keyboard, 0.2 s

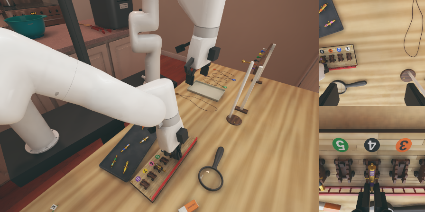R 65 493 317, 23 96 -18, 61 0 79, 6. L 146 290 518, 0 100 0, 70 0 71, 89. Camera 545, 0 65 76, 100 -1 0

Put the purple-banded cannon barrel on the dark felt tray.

R> r2 x6
